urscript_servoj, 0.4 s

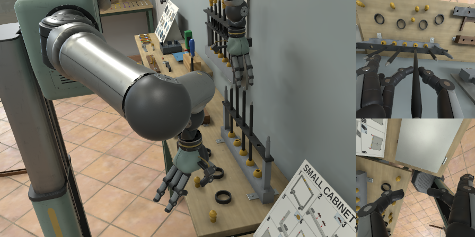R joints 81 69 -107 136 -73 -21 -48, 315 -297 999, 0 0 -100, -93 -37 0, 44, tips 0 -32 129, 23 96 135, 0 30 131, -23 102 129. L joints 112 18 -122 86 -66 22 67, 590 119 1138, 1 1 -100, 0 100 1, 5, tips 0 13 144, 23 -79 145, 0 -10 146, -23 -78 145. Torso joints 910. Base. Camera 178 -1009 1618, 14 87 -48, 98 -20 -8
servoj([1.4070, 1.2074, -1.8728, 2.3682, -1.2801, -0.3621, -0.8362]) # right
rq_move(167) # right
set_thumb([0.000, -0.032, 0.129]) # right
set_index([0.023, 0.096, 0.135]) # right
set_middle([0.000, 0.030, 0.131]) # right
set_ring([-0.023, 0.102, 0.129]) # right
servoj([1.9562, 0.3073, -2.1329, 1.5047, -1.1563, 0.3780, 1.1746]) # left
rq_move(245) # left
set_thumb([0.000, 0.013, 0.144]) # left
set_index([0.023, -0.079, 0.145]) # left
set_middle([0.000, -0.010, 0.146]) # left
set_ring([-0.023, -0.078, 0.145]) # left
set_torso([0.910])
set_base([0.000, 0.000, 0.0000])

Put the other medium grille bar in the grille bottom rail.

servoj([1.4072, 1.2085, -1.8730, 2.3714, -1.2806, -0.3638, -0.8342]) # right
rq_move(166) # right
set_index([0.023, 0.100, 0.131]) # right
set_ring([-0.023, 0.102, 0.130]) # right
servoj([1.8572, 0.2741, -2.1878, 1.4647, -1.0753, 0.3180, 1.1832]) # left
rq_move(255) # left
set_thumb([0.000, -0.016, 0.126]) # left
set_middle([0.000, 0.030, 0.115]) # left
set_base([0.000, 0.000, 0.0006])
